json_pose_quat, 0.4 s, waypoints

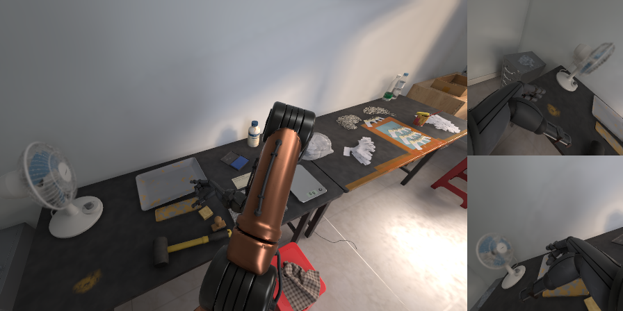R 277 -418 265, 84 50 -18, 52 -85 4, 68, tips 13 -10 103, 14 89 104, 4 51 91, -11 51 95. L 472 84 257, 1 -94 -34, -92 -14 36, 81, tips 13 10 103, 18 -89 104, 3 -89 105, -11 -90 102. Camera 8 -79 819, 25 -69 -68, -94 -33 0
{"right": {"position": [0.277, -0.418, 0.265], "rotation": [0.158, -0.736, -0.219, -0.621], "gripper": 0.068, "thumb": [0.013, -0.010, 0.103], "index": [0.014, 0.089, 0.104], "middle": [0.004, 0.051, 0.091], "ring": [-0.011, 0.051, 0.095]}, "left": {"position": [0.472, 0.084, 0.257], "rotation": [0.475, 0.682, -0.453, 0.322], "gripper": 0.081, "thumb": [0.013, 0.010, 0.103], "index": [0.018, -0.089, 0.104], "middle": [0.003, -0.089, 0.105], "ring": [-0.011, -0.090, 0.102]}}

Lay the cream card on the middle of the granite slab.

{"right": {"position": [0.278, -0.418, 0.265], "gripper": 0.060, "middle": [0.005, 0.036, 0.063], "ring": [-0.009, 0.032, 0.057]}}
